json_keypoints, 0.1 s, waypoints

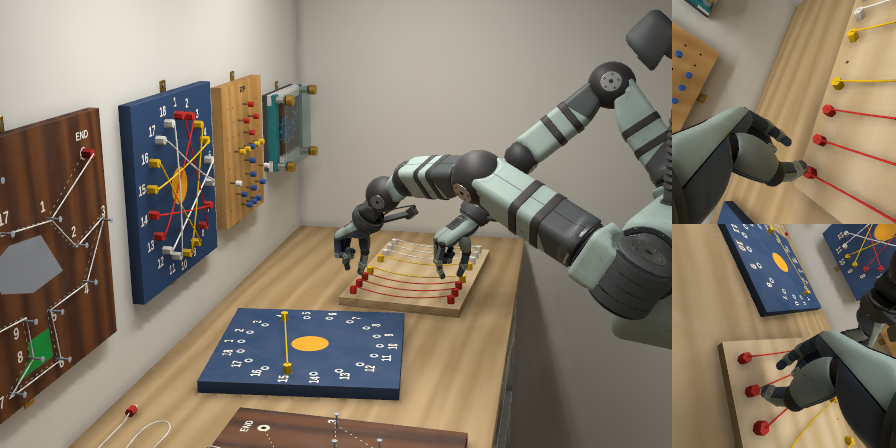R 496 -45 891, 1 0 -100, 64 77 1, 14, tips 13 21 104, 13 58 106, 5 37 62, -8 33 55. L 685 27 890, 0 0 -100, -97 24 0, 14, tips 13 -21 105, 12 -58 106, 6 -37 62, -8 -34 55. Base. Camera -261 1517 1482, 53 -80 -27, -83 -55 -1
{"right": {"points": [494.6, -44.8, 1011.1, 485.0, -57.9, 891.0, 506.8, -31.6, 891.2], "thumb": [12.6, 20.6, 104.4], "index": [13.0, 58.0, 105.5], "middle": [5.3, 36.8, 62.3], "ring": [-8.2, 33.5, 55.3]}, "left": {"points": [684.6, 26.3, 1009.6, 668.2, 31.1, 889.6, 701.3, 22.8, 889.6], "thumb": [12.9, -20.7, 104.8], "index": [12.5, -58.0, 105.6], "middle": [5.6, -36.7, 62.3], "ring": [-8.4, -33.9, 55.4]}, "base": [0.0, 0.0, 0.000]}

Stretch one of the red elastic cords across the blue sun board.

{"right": {"points": [494.2, -43.5, 1010.9, 484.7, -56.3, 890.8, 506.4, -30.6, 891.1], "thumb": [13.0, 21.0, 104.7], "index": [13.0, 57.5, 105.3], "middle": [5.3, 36.8, 62.4], "ring": [-8.2, 33.5, 55.4]}, "left": {"points": [684.6, 28.3, 1010.0, 668.6, 32.2, 889.9, 701.4, 24.4, 890.0], "index": [12.1, -57.7, 105.5], "middle": [5.5, -36.7, 61.3], "ring": [-8.4, -33.9, 55.6]}, "base": [-1.1, -1.0, -0.036]}
